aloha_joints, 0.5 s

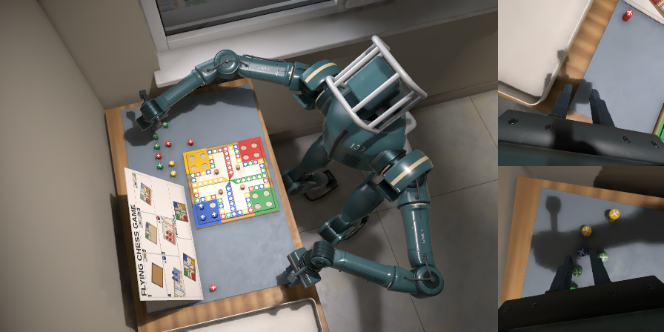R joints 103 48 -118 51 -92 81 91, 566 -543 70, 0 -35 -94, -100 -3 1, 29. L joints 88 58 -81 112 -105 78 44, 510 233 111, 42 -9 -90, -18 -98 1, 32. Torso joints 248. Base. Camera 734 369 1576, -22 -33 -92, -81 59 -2
[1.535, 1.011, -1.410, 1.954, -1.838, 1.366, 0.777, 0.29, 1.797, 0.833, -2.066, 0.883, -1.609, 1.422, 1.583, 0.27, 0.248, 0.000, 0.000, 0.000]

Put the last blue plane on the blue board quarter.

[1.535, 1.010, -1.410, 1.954, -1.838, 1.366, 0.776, 0.29, 1.760, 0.820, -2.066, 0.830, -1.608, 1.400, 1.579, 0.27, 0.248, 0.000, 0.000, 0.000]
